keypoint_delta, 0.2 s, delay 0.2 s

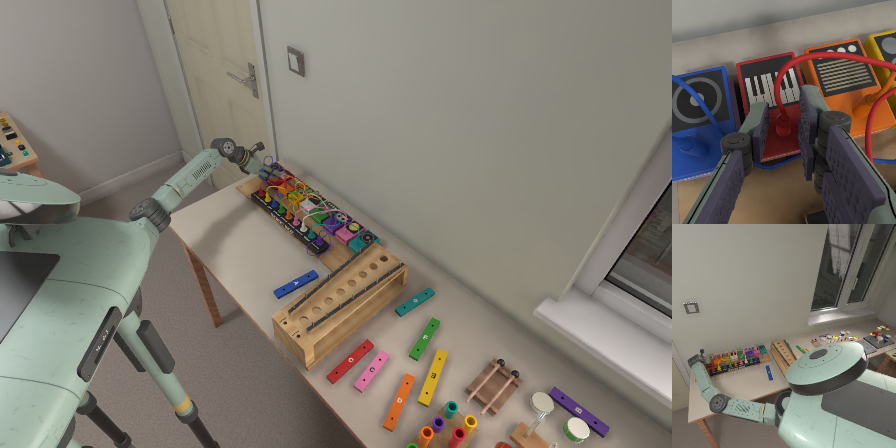R -255 1034 1348, 61 72 32, 47 0 -88, 22. Base. Camera 1108, -1 70 72, 100 1 0

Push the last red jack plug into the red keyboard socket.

R474463480 B500500500
